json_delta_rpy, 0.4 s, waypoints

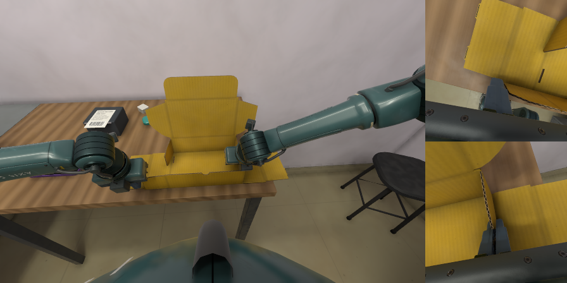R 491 -88 22, 52 4 -85, 8 -100 0, 3. L 384 223 39, 26 1 -97, 15 -99 3, 0. Base. Head 0 44. Camera 111 0 477, 72 0 -69, 0 -100 0

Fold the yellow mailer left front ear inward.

{"right": {"position": {"x": -0.7, "y": -1.3, "z": -2.3}, "rotation": {"roll": 0.1, "pitch": -0.1, "yaw": 0.1}, "grip": 0.00}, "left": {"position": {"x": 8.0, "y": -33.9, "z": -0.8}, "rotation": {"roll": -1.1, "pitch": -0.2, "yaw": 5.0}}, "base": {"forward": 0.1, "left": 0.0, "turn_left": 0.0}}
